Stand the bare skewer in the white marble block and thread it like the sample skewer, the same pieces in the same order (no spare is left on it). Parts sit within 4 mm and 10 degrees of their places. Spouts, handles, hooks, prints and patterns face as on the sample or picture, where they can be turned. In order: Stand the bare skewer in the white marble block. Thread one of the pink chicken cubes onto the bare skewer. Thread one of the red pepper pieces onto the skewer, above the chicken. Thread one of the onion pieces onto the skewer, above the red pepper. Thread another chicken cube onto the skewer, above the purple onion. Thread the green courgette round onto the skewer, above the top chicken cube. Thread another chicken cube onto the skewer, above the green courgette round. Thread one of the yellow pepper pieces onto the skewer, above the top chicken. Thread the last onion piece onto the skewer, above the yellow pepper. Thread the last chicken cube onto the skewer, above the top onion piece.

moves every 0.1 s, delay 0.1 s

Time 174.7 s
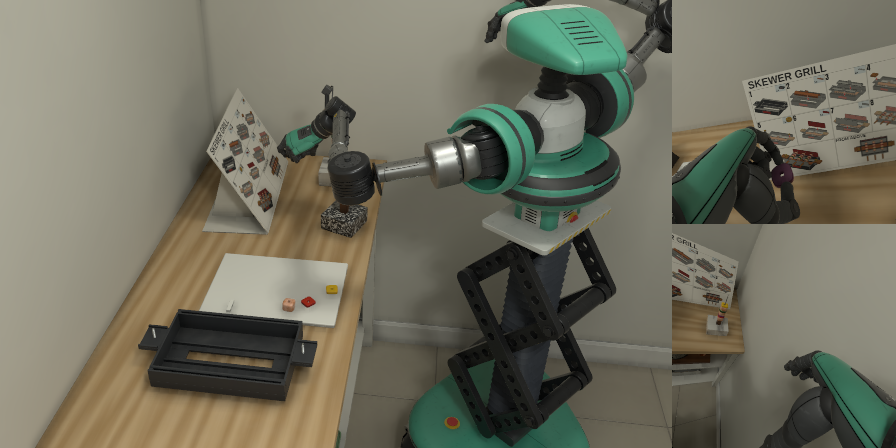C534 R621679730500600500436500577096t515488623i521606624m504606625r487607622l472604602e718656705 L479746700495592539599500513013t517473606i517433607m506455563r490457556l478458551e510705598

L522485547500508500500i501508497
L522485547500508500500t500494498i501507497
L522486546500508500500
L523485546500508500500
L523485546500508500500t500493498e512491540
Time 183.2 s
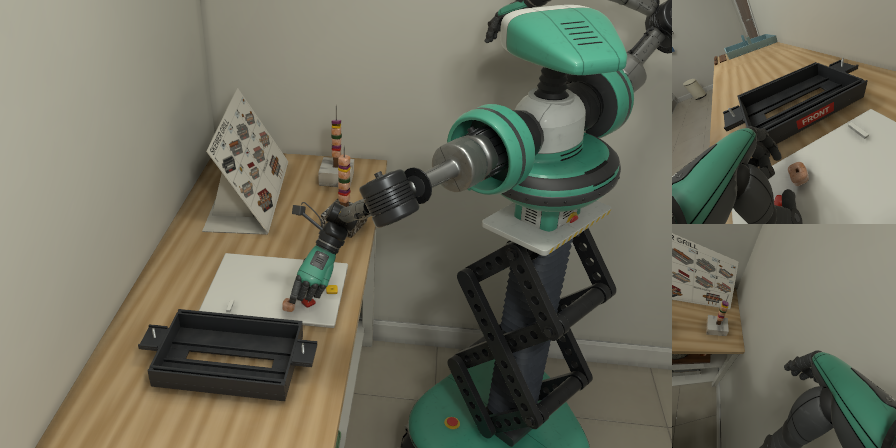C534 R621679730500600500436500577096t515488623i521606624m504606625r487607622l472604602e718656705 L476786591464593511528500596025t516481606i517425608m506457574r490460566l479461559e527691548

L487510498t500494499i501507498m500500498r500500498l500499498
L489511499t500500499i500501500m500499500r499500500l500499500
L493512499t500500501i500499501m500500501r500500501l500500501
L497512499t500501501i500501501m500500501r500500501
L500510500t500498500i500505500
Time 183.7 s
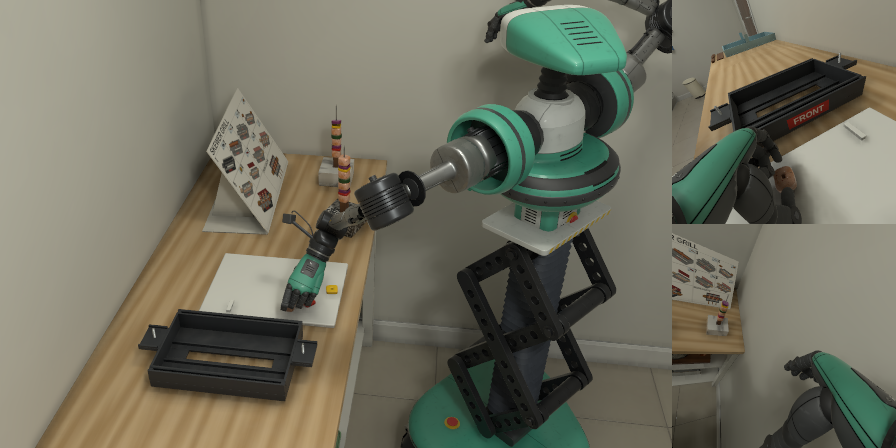C534 R621679730500600500436500577096t515488623i521606624m504606625r487607622l472604602e718656705 L471792590464593511528500596022t516479607i517428608m506456574r490460566l479461560e524695551

L500506500t501495500
L500503500500499500500t501495500i501505500
Li501505500
Lt500500499i500502499
Lt500495498i501506497m500500498r500500498l500499498
Lt501489496i502510495m500500497r500500497l501500497
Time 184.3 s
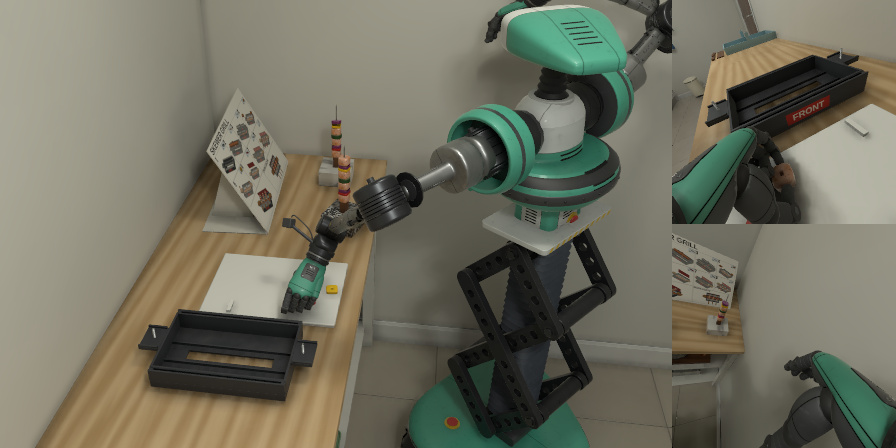C534 R621679730500600500436500577096t515488623i521606624m504606625r487607622l472604602e718656705 L471794590464593510527500596015t517476606i518434607m506456574r490460566l479461560e524696552

Lt501487496i502512495m500500497r500500497l501500497
Lt501486495i502514494m500500497r500500497l501499497
Lm500500497r500500497l501500497
L500499500m500500497r500500497l500500498
L500492500m500500497r500500497l500500498
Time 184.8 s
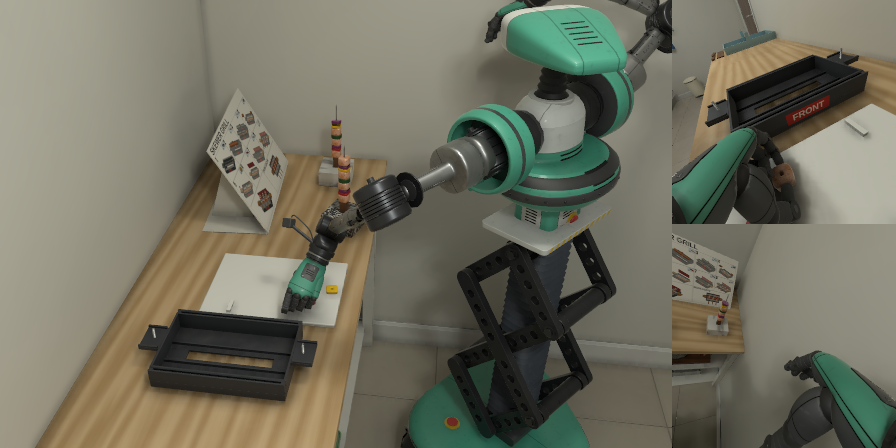C534 R621680730500600500436500577096t515488623i521606624m504606625r487607622l472604602e718656705 L471794590464593510527500596013t518474607i517435608m506456569r490460561l479461555e524696552

L500482502500501500500
L500474508500503500500m500500497r500499497l500499498
L500470516500506500500
L501471529500510500500i503515493m500500497l500499498
L501475540500514500500
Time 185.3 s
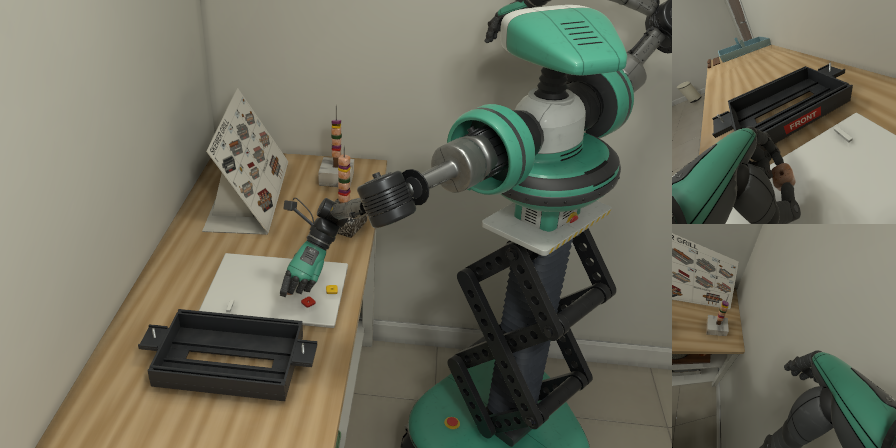C534 R621679729500600500436500577096t515488623i521606624m504606625r487607622l472604602e718656705 L471781598465593514536500593013t518474607i517435608m506456565r490459557l478459552e526692549

L500477546500516500500m500499498r500499499l500499499
L500477547500517500500
L500477547500517501500
L501477547500517501500r499499499
L501478548500517500500
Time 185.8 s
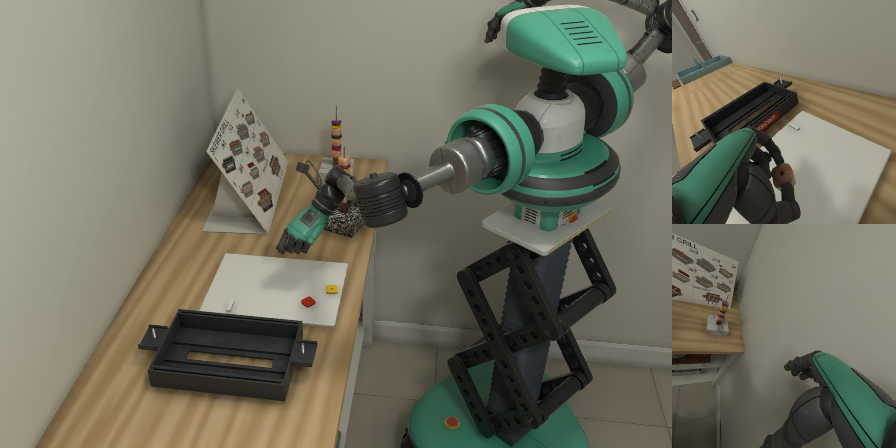C534 R621679730500600500436500577096t515488623i521606624m504606625r487607622l472604602e718656705 L473768623471593523563500578013t518474607i518435608m506455563r490458556l478458551e522695554

L500477548500517500500
L500477547500517500500
L500477547500516500500e489505518
L501478547501516500500
L501477548501515500500
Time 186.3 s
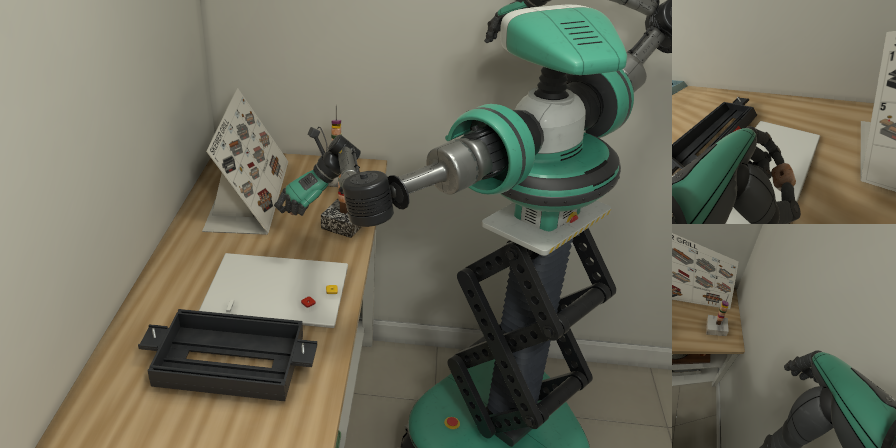C534 R621679730500600500436500577096t515488623i521606624m504606625r487607622l472604602e718656705 L474756650480593531584500555013t518474607i518435608m506455563r490458556l478458551e517700565

L502479548500514500500
L502479548500513501500
L503481549500511501500
L504481549501509500500e490503538
L507483549501506500500e492502542
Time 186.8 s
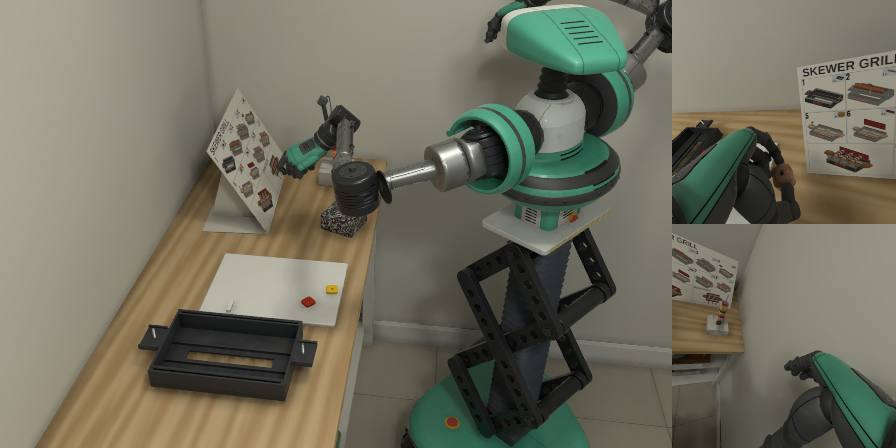C534 R621680730500600500436500577096t515488623i521606624m504606625r487607622l472604602e718656705 L476745677487593535594500534013t518474607i518435608m506455563r490458556l478458551e511703583

L510485550501504500500e494502545
L513487550500504500500
L514488549500506501500
L516488549501508501500
L517489549501510500500
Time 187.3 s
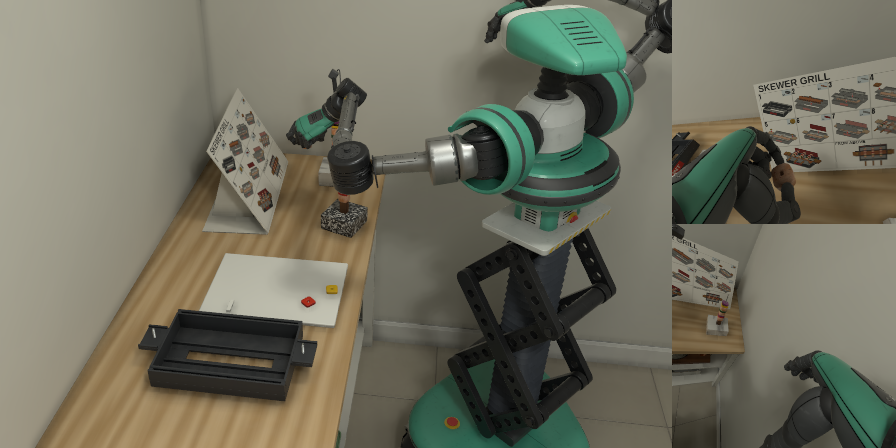C534 R621679730500600500436500577096t515488623i521606624m504606625r487607622l472604602e718656705 L484738704491593536597500524013t518474607i518435608m506455563r490458556l478458551e510704607

L518489548500512500500
L519489547500513500500e508493535
L520490547501513500500e510493535
L520490547501513501500e512494534
L519491544501513501500e512493530
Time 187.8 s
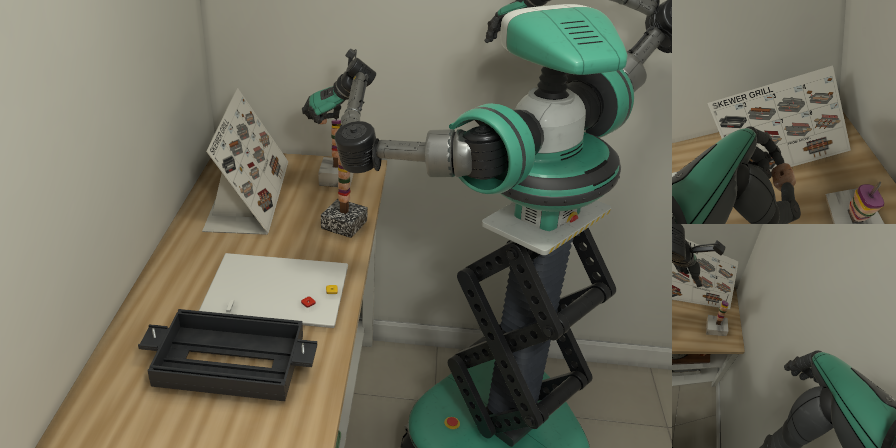C534 R621679730500600500436500577096t515488623i521606624m504606625r487607622l472604602e718656705 L496732730500593537600500500013t518474607i518435608m506455563r490458556l478458551e516702627

L516492539501512500500
L513493531501509500500
L510495523500507500500
L506497515500505500500
L504498509501503500500
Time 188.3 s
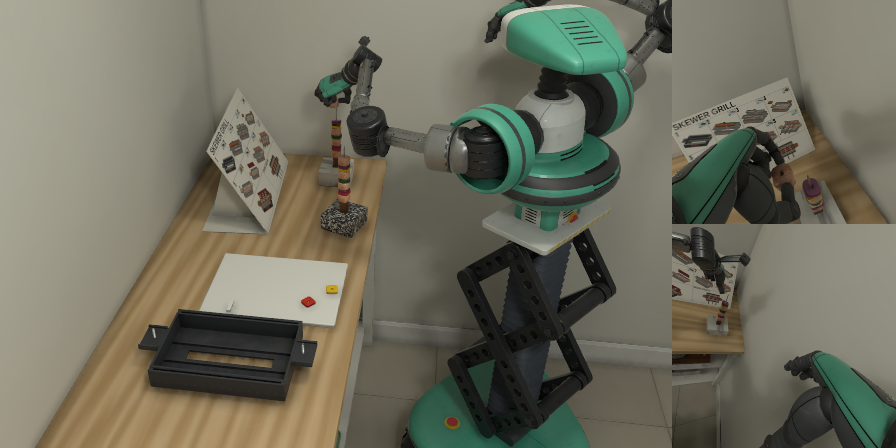C534 R621680730500600500436500577096t515488623i521606624m504606625r487607622l472604602e718656705 L503729746506593536599500484013t518474607i518435608m506455563r490458556l478458551e522699639

L502498504
hold
hold
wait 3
L500500499
hold
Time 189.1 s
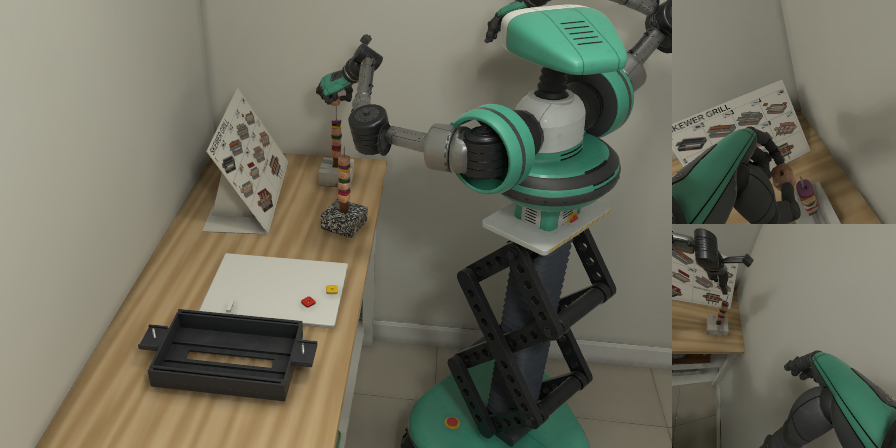C534 R621680730500600500436500577096t515488623i521606624m504606625r487607622l472604602e718656705 L503729747506593537599500483013t518474607i518435608m506455563r490458556l478458551e523699639

hold
L500500500
hold
L500500501
L501501507
L502502513
L503504513
L502506510
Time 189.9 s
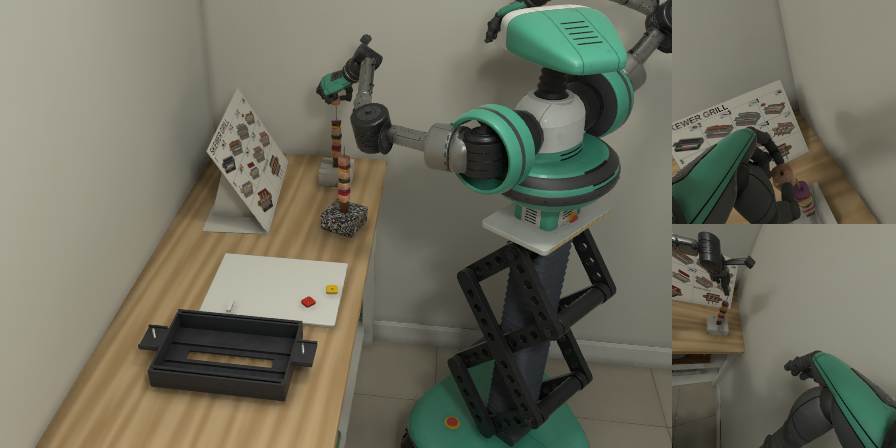C534 R621679730500600500436500577096t515488623i521606624m504606625r487607622l472604602e718656705 L504730750506593537599500483013t518474607i518435608m506455563r490458556l478458551e526699643

L501507505
L500508501
L500510499
L500512499
L500514500
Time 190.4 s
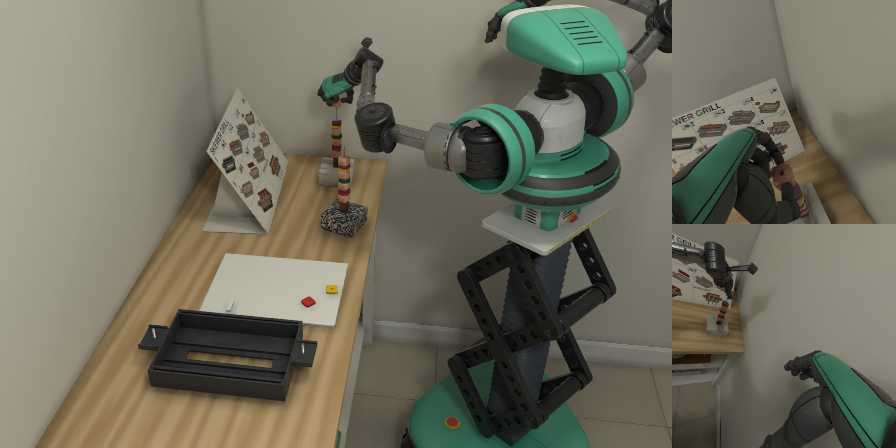C534 R621679729500600500436500577096t515488623i521606624m504606625r487607622l472604602e718656705 L504734752506593537599500483013t518474607i518435608m506455563r490458556l478458551e527701644

L500517501
L500520501
L500523500
L500524499
L500522500e501506499
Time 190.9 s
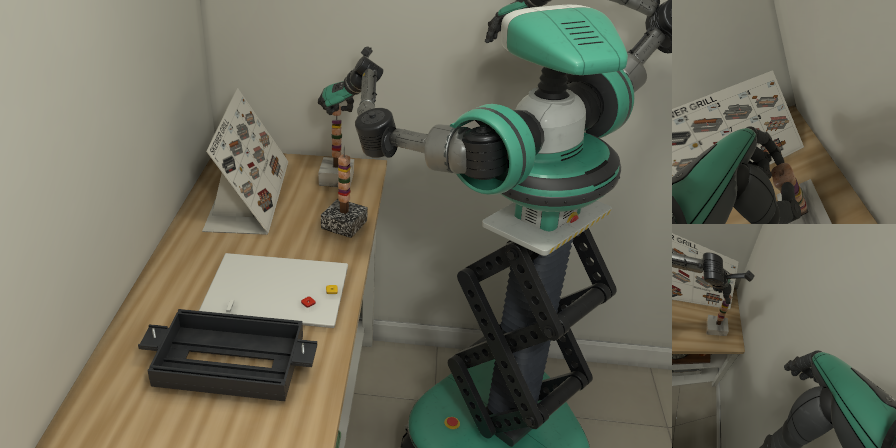C534 R621679729500600500436500577096t515488623i521606624m504606625r487607622l472604602e718656705 L505742752506593537599500483013t518473607i518435608m506455563r490458556l478458551e527705644

L500518500
L500514500
hold
hold
hold
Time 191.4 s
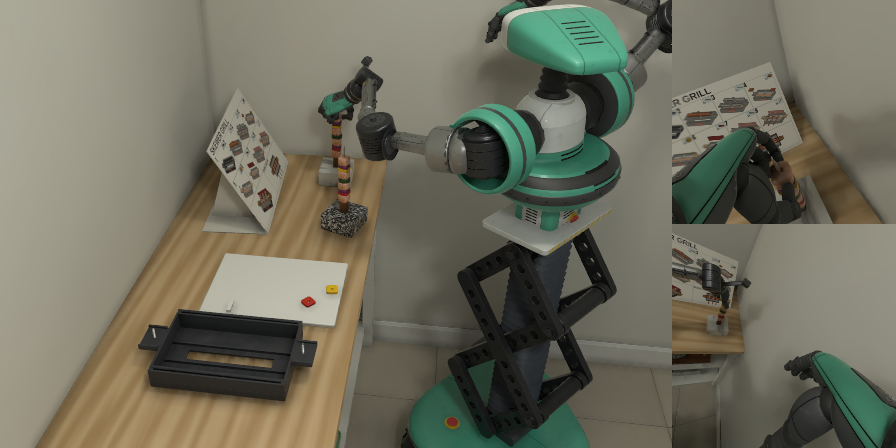C534 R621679729500600500436500577096t515488623i521606624m504606625r487607622l472604602e718656705 L505747752506593538599501483013t519473607i518435608m506455563r490458556l478458551e528706644

hold
hold
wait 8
Lt498487494r500499500
hold
hold
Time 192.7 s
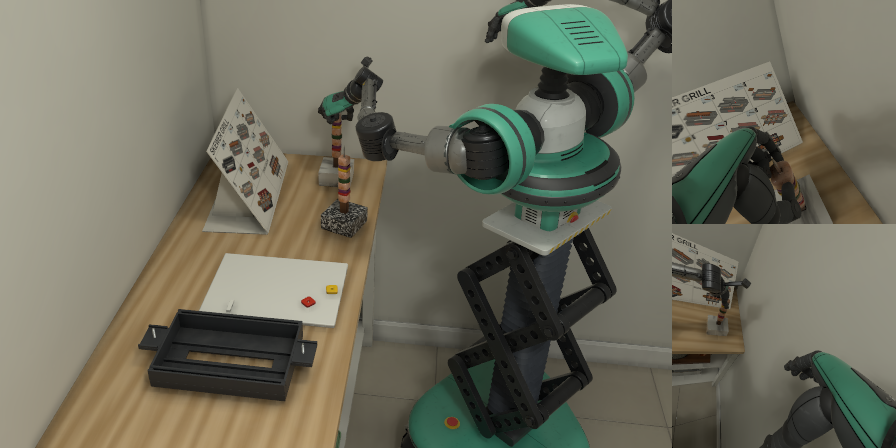C534 R621679729500600500436500577096t515488623i521606624m504606625r487607622l472604602e718656705 L505747752506593537599500483013t518473607i518435608m506455563r490457556l478458551e528706644

hold
hold
L499502499t500491497i501510496
L499500499t500498499i500503499
L500499500t500501500i500499500
